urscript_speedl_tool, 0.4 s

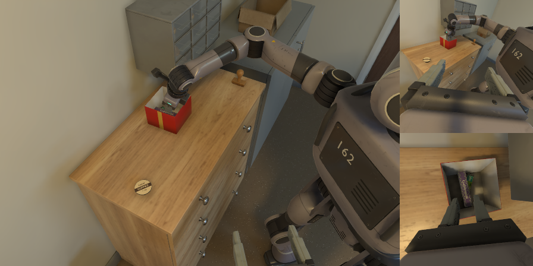R -103 753 794, -23 90 37, 42 -25 87, 35. L 122 541 213, -8 28 96, 99 -4 9, 94. Camera 864, 0 75 66, 100 0 0

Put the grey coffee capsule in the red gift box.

speedl(in_tool([-0.025, -0.169, -0.115, 0.26, 0.21, -0.14]), a=5) # right
rq_move(53) # right
speedl(in_tool([0.000, 0.000, 0.000, 0.00, 0.00, 0.00]), a=5) # left
rq_move(0) # left
